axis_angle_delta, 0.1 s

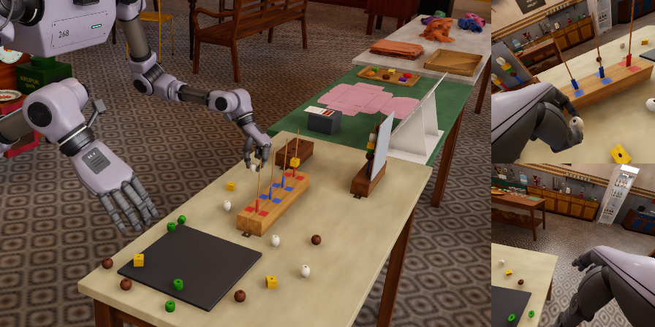R 549 -402 334, 4 37 -93, 97 -23 -6, 96, tips 15 -12 123, 26 105 124, 5 106 125, -16 106 122, -40 102 103. L 448 355 78, 0 -24 -97, -100 -6 2, 9, tips 14 -29 124, 22 -63 126, 5 -44 68, -11 -40 60, -27 -37 54. Base. Camera 1137 -1116 857, -40 81 -43, 88 46 6

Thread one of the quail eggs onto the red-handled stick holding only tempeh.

right position: 0.0 0.0 0.0
left position: 1.7 2.3 5.1; rotation: -0.73 0.34 -0.60 0.2; gripper: 0.0; thumb: 0.2 -0.8 -0.2; index: -0.1 0.8 -0.2; middle: 0.0 0.0 -0.2; ring: 0.0 -0.1 -0.2; little: 0.0 -0.1 -0.1
base: 0.0 0.0 0.0
